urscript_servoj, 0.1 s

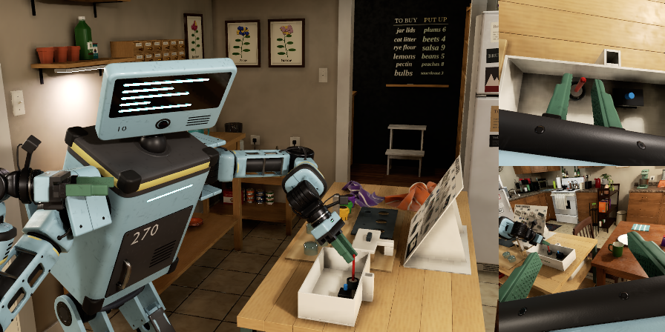R joints 39 53 63 144 -64 78 3, 294 -316 416, 72 69 -7, 69 -71 15, 110. L joints 108 62 -90 125 -138 76 78, 546 292 101, 66 10 -74, 15 -99 0, 26. Torso joints 410. Base. Camera 1106 -968 703, -56 79 -24, 82 57 -2
servoj([0.6793, 0.9312, 1.0964, 2.5094, -1.1255, 1.3533, 0.0492]) # right
rq_move(0) # right
servoj([1.8880, 1.0804, -1.5631, 2.1846, -2.4140, 1.3198, 1.3695]) # left
rq_move(195) # left
set_torso([0.410])
set_base([0.000, 0.000, 0.0000])

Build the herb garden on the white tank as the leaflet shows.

servoj([0.6842, 0.9406, 1.0972, 2.5060, -1.1229, 1.3494, 0.0534]) # right
servoj([1.9662, 1.0993, -1.5596, 2.2385, -2.3417, 1.3761, 1.3627]) # left
rq_move(112) # left
set_torso([0.408])
set_base([0.000, 0.000, 0.0001])
